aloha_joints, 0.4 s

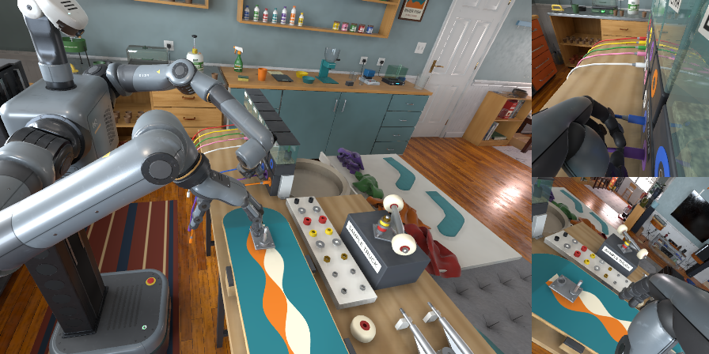R joints -22 85 49 107 -91 82 -173, 444 -421 1175, 0 0 -100, 100 0 0, 96, tips 17 -13 122, 29 106 123, 6 107 125, -18 107 121. L joints 109 11 -119 52 -76 91 8, 618 15 980, 56 14 -82, 49 -85 19, 0, tips 15 -36 107, 25 -56 109, 6 -45 68, -13 -42 60. Torso joints 665. Base. Camera 393 -826 1570, 24 79 -56, 97 -21 12
[1.906, 0.185, -2.078, 0.916, -1.329, 1.583, 0.139, 0.00, 0.015, -0.036, 0.107, 0.025, -0.056, 0.109, 0.006, -0.045, 0.068, -0.013, -0.042, 0.060, -0.377, 1.476, 0.861, 1.860, -1.584, 1.433, -3.012, 1.00, 0.017, -0.013, 0.122, 0.029, 0.106, 0.123, 0.006, 0.107, 0.125, -0.018, 0.107, 0.121, 0.665, 0.000, 0.000, 0.000]

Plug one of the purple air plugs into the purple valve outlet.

[2.007, 0.268, -2.037, 1.096, -1.307, 1.620, 0.213, 0.08, 0.017, -0.030, 0.108, 0.025, -0.063, 0.109, 0.006, -0.044, 0.075, -0.013, -0.040, 0.067, -0.378, 1.475, 0.862, 1.861, -1.584, 1.433, -3.012, 1.00, 0.017, -0.013, 0.122, 0.029, 0.106, 0.124, 0.006, 0.107, 0.125, -0.018, 0.107, 0.121, 0.665, 0.000, 0.000, 0.000]
